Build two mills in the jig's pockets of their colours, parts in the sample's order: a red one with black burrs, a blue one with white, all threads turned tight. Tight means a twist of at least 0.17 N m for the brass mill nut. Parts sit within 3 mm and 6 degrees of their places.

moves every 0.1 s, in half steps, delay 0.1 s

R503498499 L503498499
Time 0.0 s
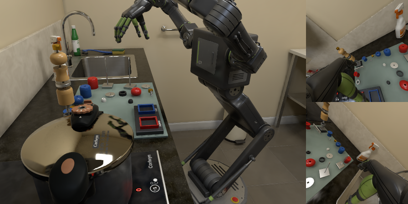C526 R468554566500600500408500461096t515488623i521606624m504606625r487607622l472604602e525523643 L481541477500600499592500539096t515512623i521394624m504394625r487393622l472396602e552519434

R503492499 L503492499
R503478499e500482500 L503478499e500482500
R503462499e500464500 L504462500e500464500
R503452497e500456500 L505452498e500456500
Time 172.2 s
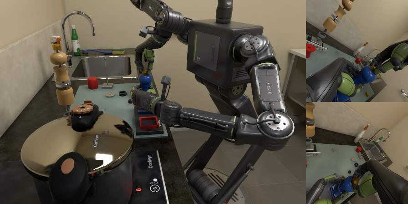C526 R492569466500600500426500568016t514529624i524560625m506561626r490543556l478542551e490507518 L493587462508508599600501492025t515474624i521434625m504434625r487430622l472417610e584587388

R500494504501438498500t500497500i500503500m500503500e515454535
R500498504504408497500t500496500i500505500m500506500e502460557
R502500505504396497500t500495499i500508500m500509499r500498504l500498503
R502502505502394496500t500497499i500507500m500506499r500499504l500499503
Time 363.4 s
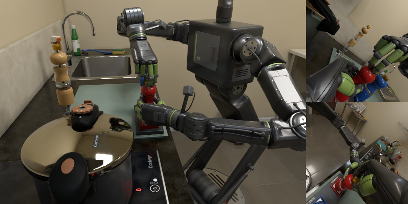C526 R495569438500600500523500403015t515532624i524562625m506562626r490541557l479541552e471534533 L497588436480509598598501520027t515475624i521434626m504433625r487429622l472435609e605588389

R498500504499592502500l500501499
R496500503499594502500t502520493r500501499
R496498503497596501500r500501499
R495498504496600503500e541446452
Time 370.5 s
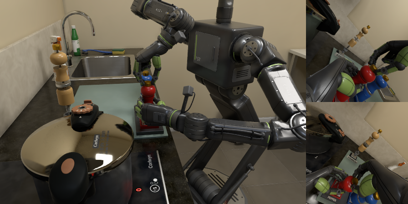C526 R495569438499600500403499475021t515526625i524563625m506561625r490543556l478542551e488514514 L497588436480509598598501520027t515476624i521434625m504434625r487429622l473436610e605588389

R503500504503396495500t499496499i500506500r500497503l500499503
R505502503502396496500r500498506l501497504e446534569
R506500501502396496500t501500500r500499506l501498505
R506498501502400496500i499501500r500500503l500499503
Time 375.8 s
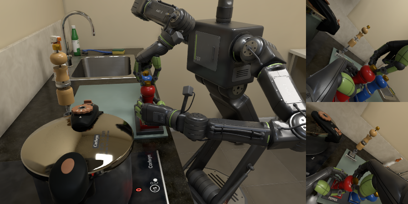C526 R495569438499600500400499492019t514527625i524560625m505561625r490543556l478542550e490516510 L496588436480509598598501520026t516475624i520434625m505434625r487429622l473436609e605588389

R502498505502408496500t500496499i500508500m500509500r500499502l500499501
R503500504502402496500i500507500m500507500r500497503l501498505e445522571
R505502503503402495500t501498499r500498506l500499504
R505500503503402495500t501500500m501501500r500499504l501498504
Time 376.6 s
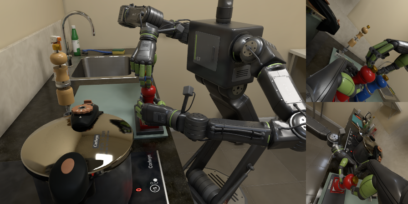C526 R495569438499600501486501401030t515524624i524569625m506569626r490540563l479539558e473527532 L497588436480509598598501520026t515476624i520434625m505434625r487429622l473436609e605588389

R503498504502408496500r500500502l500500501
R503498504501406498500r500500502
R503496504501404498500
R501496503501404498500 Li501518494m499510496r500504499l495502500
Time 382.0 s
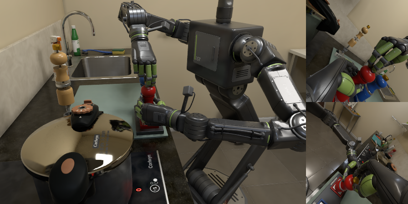C526 R496569438501600499526499403014t512532624i525560626m506561625r490543556l478542551e473524535 L497588436481509598598501519027t515476624i521434625m504434625r487429622l473436609e605588389

hold
R500500504502512501500t511529487i495482492
R499500506502520501500
R499500506501524503500
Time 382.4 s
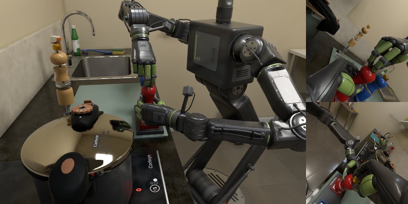C526 R496569438500600500519500402013t513532624i524561626m505560625r490543556l478542551e474522535 L497588436481509598598501519027t515476624i521434625m504434625r487429622l473435609e605588389

R499500506499522502500
R500500504500514500500
hold
Ri497478492m500489495
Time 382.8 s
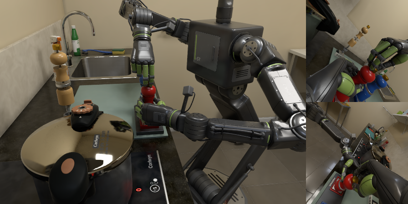C526 R495569438500600500508500400012t514533623i524563626m505558624r490543556l478542551e475519536 L497588436481509598598501519027t515476624i521434625m504434625r487430622l473436609e605588389

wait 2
R503500504502488501500t505515495i498489496m501495497e498506495
R503500504502472501500t499500500i499500500m500501500
R503500504500456500500t499498500i499502500m500503500
R504500505501446498500t499496500i499504500m500505501
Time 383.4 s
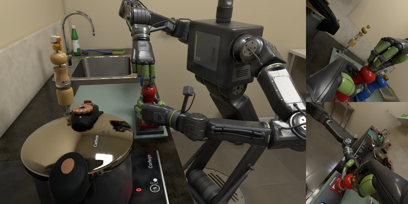C526 R495569438500600500518500402013t515532624i525564626m505558624r490543556l478542551e474521535 L497588436481509598598501519027t515476624i521434625m504434625r487430622l473435609e605588389

R504498505503440499500t500492500i499506499m500510501r500499502l500499501
R505498503501442498500m501511501r500497503l501498505
R505498503500464500500t501496500i500502499m501510500r500498506l501498505
R501498503500488500500t501499501m501504500r500499504l501498504e504502488
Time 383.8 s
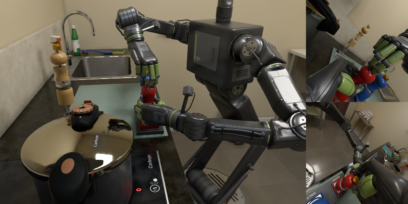C526 R495569438500600500560500420030t514525624i523571625m505569625r490541559l478540554e472533529 L497588436480509598598501519027t515476624i521434625m504434625r487430622l473436609e605588389

Ri501499500m501499500l500500504
R500496504r500500502
Ri500499500r500500502l500500502
Rr500500502l501500502
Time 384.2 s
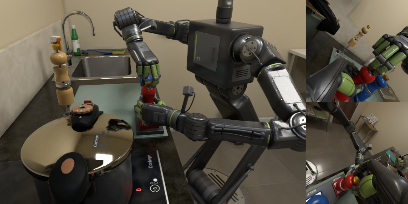C526 R495569438500600500562500421031t515524625i524570625m506570625r490540562l478539558e473532529 L497588436480509598598501520027t515476624i521434625m504434625r487430622l473436609e605588389

R501498503t500506500i500495500m500495500r500500503
R502498501
Rt500506500i500495500m500495500
R502498501t500505500i500495500m500495500 Lt504469489m501511495l492500500
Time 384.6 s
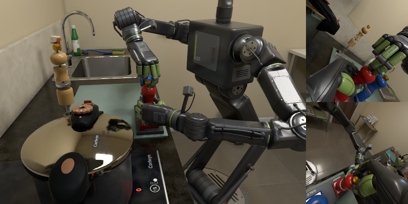C526 R495569438500600500561500421020t515530625i524565625m506565625r490540566l479539560e473532528 L497588436480509598598501520027t515476624i521434625m504434625r487430622l473436609e605588389

Rt500505500i500495500m500495500
Rt500507498i499498499m500498499l500500499
Rt502519493i498493497m499493496r500500498l500500498
Rt503530487i498487495m499487494r500500497l500500497
Rt503531486i498485494m499487494r500500497
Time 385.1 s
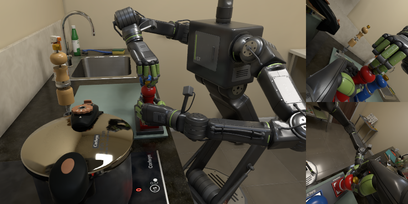C526 R495569438500600500561500421016t515532625i524563625m506562625r490540566l479539559e473532528 L497588436480509598598501520027t515476624i521434625m505434625r487430622l473435609e605588389

Rt503530486i497484494m500487494r500500497l501501497
Rt503530487r500500497
Rr500500497l501501498
R503498504500508500500r500500497l500500498
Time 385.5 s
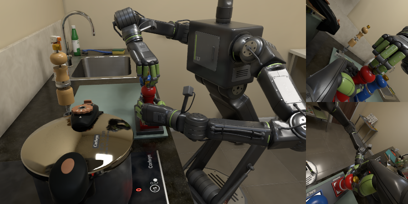C526 R495569438500600500561500421014t516533624i524563625m506561624r490540561l479540556e473532528 L497588436481509598598501519027t515476624i521434625m505434625r487430622l473435609e605588389

R503498504499520502500
R503498504499532502500m500488495r500501497l500500498
R501498503499544502500
R501498503500538500500e505466516
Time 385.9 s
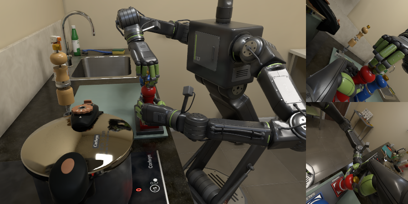C526 R496569438500600500546500411014t513533624i524562625m506562624r490541558l479540553e472528532 L497588436480509598598501520027t515476624i521434625m505434625r487430622l473435609e605588389

R498498504500518500500t508530487m499486494r499501499l500501499
hold
hold
Rt510530487r500502499l500501499
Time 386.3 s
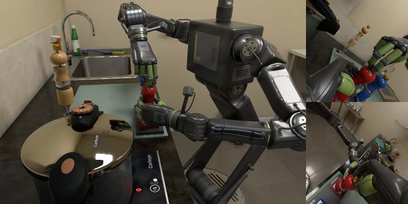C526 R496569438501600500534499406013t511534624i524562625m506562624r490543556l478542551e473525533 L497588436480509598598501520027t516475624i521434625m505434625r487429622l473435609e605588389

R499498502
hold
R499498502502508501500t511530487
R498498504501522503500
R498498504499528502500t512530486
R498498504499528502500
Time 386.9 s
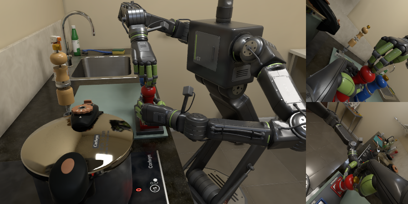C526 R496569438500600500525500403013t511533624i524562625m506562624r490543556l478542551e474522535 L497588436481509598598501519027t515475624i521434625m505434625r487429622l473435609e605588389

R498498504501520503500
R501498503502510501500
Rt512530487i497483494
hold
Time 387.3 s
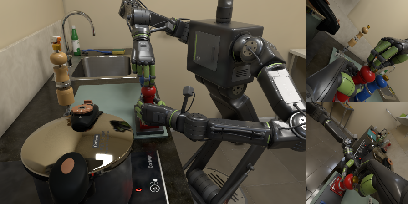C526 R495569438500600500514500401012t512534623i524562625m506561624r490543556l478542551e474520535 L497588436481509598598501519027t515476624i521434625m505434625r487430622l473435609e605588389

hold
R503498504t512530486i496482493m500491496
hold
R503498504500506500500
R503498504500514500500
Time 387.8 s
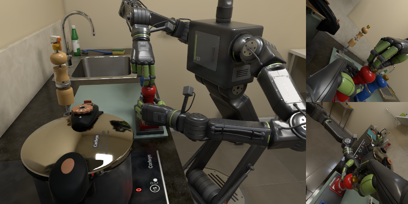C526 R495569438500600500513500401011t513534624i526563625m506558623r490543556l478542551e474520535 L497588436481509598598501519027t515476624i521434625m505434625r487430622l473435609e605588389

R503498504501522503500
R503498504501524503500e516470495
R503498504499518502500t513530486i495481492m500492496
R501498503500510500500
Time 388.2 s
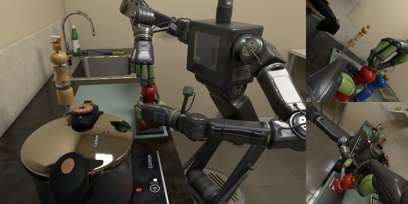C526 R495569438500600500499500400010t512535623i526563625m506558624r490543556l478542551e477515536 L497588436481509598598501519027t515476624i521434625m505434625r487430622l473435609e605588389

hold
hold
Rt515530485i495480492
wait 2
R503498504502488501500t508516495i497490497m500496499
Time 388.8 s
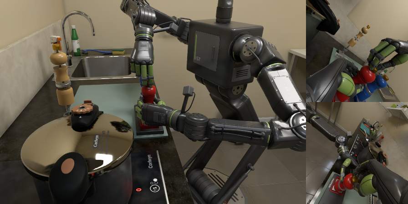C526 R495569438501600499497499400010t512535623i526562625m506558623r490543556l478542551e477515536 L497588436481509598598501519027t515476624i521434625m505434625r487430622l473435609e605588389

R504498502502474501500t499500500i499500500m500501500
R504498502502468501500t499498500i500502500m500503500
R504498502500468500500t500496500i500504500m500505500
R505498503501468498500t501492500i500508500m500509501r500499502l500499501
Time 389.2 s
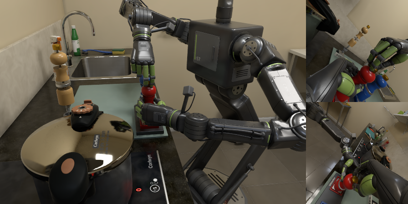C526 R495569438500600500516500401015t512532624i526564625m506559623r490543556l478542551e474521535 L497588436481509598598501519027t515476624i521434625m505434625r487430622l473435609e605588389

R504498505501466498500t503491500i499505500m500510501r500496504l501498505
R504498505500460500500t503494500i498502500m500507501r500499505l500499503e495530484
R503496504500458500500t502499500i498499500m500503501r500499503l501499505
R501496503500472500500r500500502l501499504
